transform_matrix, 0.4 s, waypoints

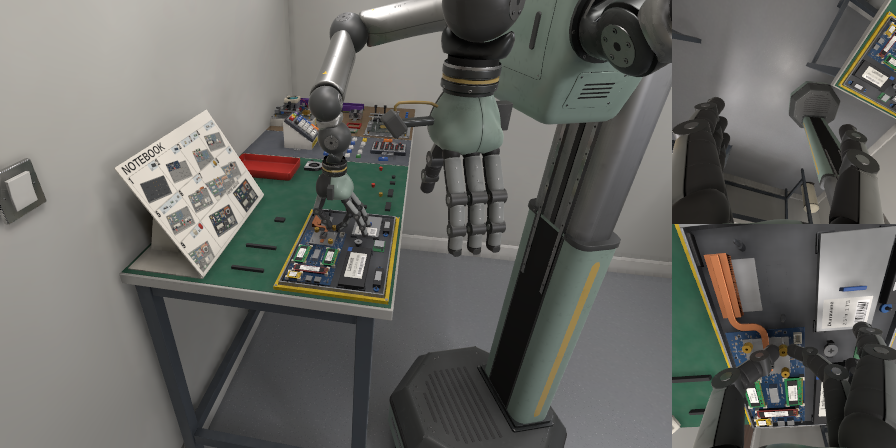R 463 -121 51, 0 0 -100, -94 35 0, 7, tips 0 -14 145, 23 82 143, 0 11 146, -23 82 143. L 397 362 359, 0 0 -100, 1 -100 0, 126, tips 0 76 145, 23 -74 147, 0 -74 147, -23 -74 147. Base. Camera 615 798 620, -14 -84 -52, -99 17 0
right matrix: -0.354 -0.935 -0.004 0.463 -0.935 0.354 -0.003 -0.121 0.005 0.003 -1.000 0.051; gripper: 0.007; thumb: 0.000 -0.014 0.145; index: 0.023 0.082 0.143; middle: 0.000 0.011 0.146; ring: -0.023 0.082 0.143
left matrix: 1.000 0.008 0.000 0.397 0.008 -1.000 0.003 0.362 0.000 -0.003 -1.000 0.359; gripper: 0.126; thumb: 0.000 0.076 0.145; index: 0.023 -0.074 0.147; middle: 0.000 -0.074 0.147; ring: -0.023 -0.074 0.147
base: 0.000 0.000 0.000

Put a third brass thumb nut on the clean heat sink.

right matrix: -0.345 -0.939 0.006 0.463 -0.939 0.345 0.002 -0.122 -0.004 -0.005 -1.000 0.042; gripper: 0.000; thumb: 0.000 -0.008 0.143; middle: 0.000 0.003 0.143; ring: -0.023 0.083 0.143
left matrix: 1.000 0.008 0.000 0.397 0.008 -1.000 0.005 0.362 0.000 -0.005 -1.000 0.359
